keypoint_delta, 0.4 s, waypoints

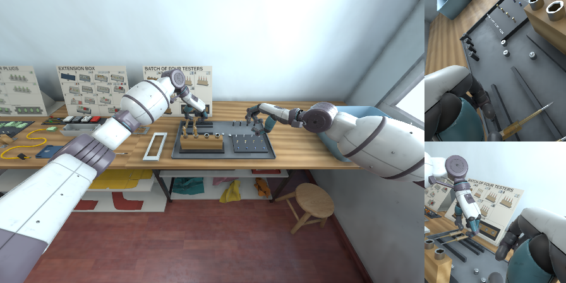R 170 403 496, -52 84 14, -39 -38 84, 10, tips 24 37 133, 26 80 135, 8 54 93. L -99 492 668, -17 97 16, -99 -16 -4, 11, tips 24 -36 133, 26 -80 135, 9 -54 92. Base. Head 0 45. Camera 546, 0 71 71, 100 0 0

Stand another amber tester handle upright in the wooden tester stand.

R500500500499499504502502497t500500500i500500500m500500499 L494531505499500501499500501i500500499m500500500 B500500500
